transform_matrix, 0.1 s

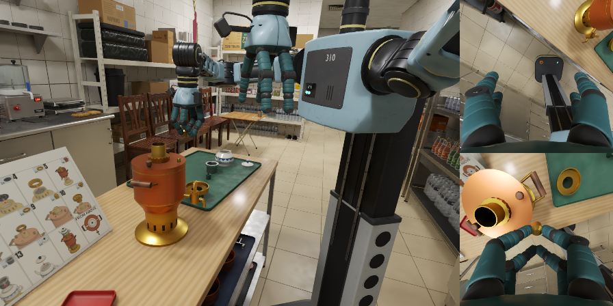R 466 -139 328, -1 0 -100, -81 -58 1, 11, tips 19 -12 130, 19 14 130, -19 5 130, -19 -5 130. L 362 196 464, 0 0 -100, 0 -100 0, 112, tips 19 66 131, 19 -66 131, -19 -66 131, -19 66 131. Base. Camera 532 629 510, -24 -92 -31, -97 24 5
right matrix: 0.584 -0.812 -0.009 0.466 -0.812 -0.584 -0.002 -0.139 -0.003 0.008 -1.000 0.328; gripper: 0.011; thumb: 0.019 -0.012 0.130; index: 0.019 0.014 0.130; middle: -0.019 0.005 0.130; ring: -0.019 -0.005 0.130
left matrix: 1.000 0.001 -0.002 0.362 0.001 -1.000 0.001 0.196 -0.002 -0.001 -1.000 0.464; gripper: 0.112; thumb: 0.019 0.066 0.131; index: 0.019 -0.066 0.131; middle: -0.019 -0.066 0.131; ring: -0.019 0.066 0.131
base: 0.000 0.000 0.000

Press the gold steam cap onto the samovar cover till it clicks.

right matrix: 0.704 -0.710 0.000 0.481 -0.710 -0.704 0.005 -0.085 -0.004 -0.003 -1.000 0.311; gripper: 0.000; thumb: 0.019 0.015 0.115; index: 0.019 -0.028 0.099; middle: -0.019 -0.032 0.097; ring: -0.019 0.033 0.098
left matrix: 1.000 0.001 -0.002 0.362 0.001 -1.000 0.000 0.196 -0.002 0.000 -1.000 0.464
